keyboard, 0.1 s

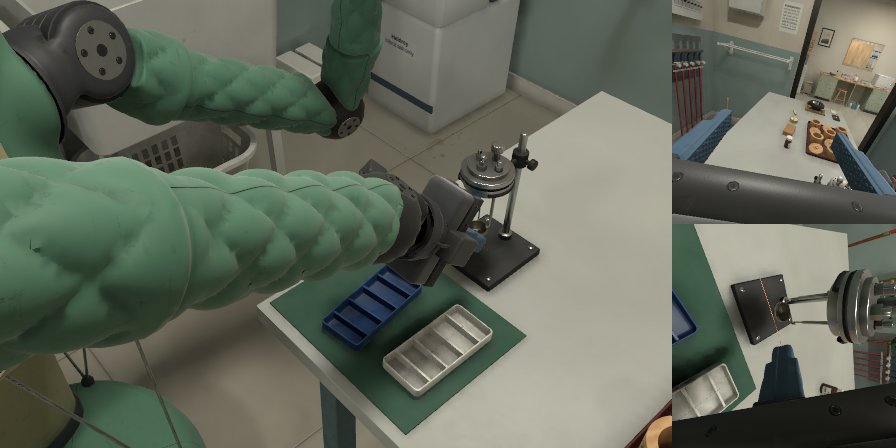R 148 596 604, 59 64 50, 49 -77 41, 0. L 194 305 917, 76 7 -64, -64 0 -77, 110. Camera 698, -2 68 73, 100 2 0

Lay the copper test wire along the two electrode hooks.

R> d2 f1 w2 j1
